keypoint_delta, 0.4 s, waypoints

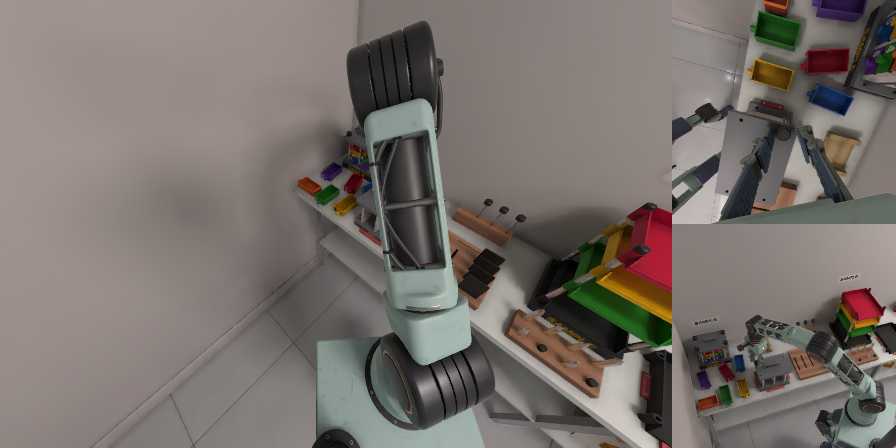R 143 513 604, -1 100 0, 24 0 97, 38. Base. Camera 647, 0 78 63, 100 0 0

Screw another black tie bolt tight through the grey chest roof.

R501480499500500500501500500 B500500500
